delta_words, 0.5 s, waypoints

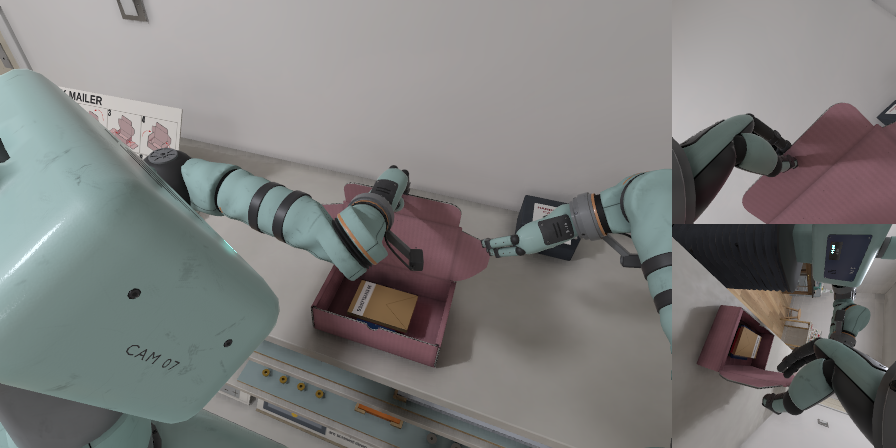R 253 476 483, -27 71 65, -92 0 -39, 34, tips 13 16 105, 17 63 106, 3 63 105. L 93 432 547, 25 74 62, -28 67 -69, 0, tips 13 -34 105, 19 -45 106, 3 -46 105. Base. Camera 691, -2 67 75, 100 3 0

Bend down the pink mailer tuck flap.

R right 0t500500500m500500500 L left 9 down 26 near 24 tipaway 21 tipright 8t503474486i497519490m501509496 B500500500
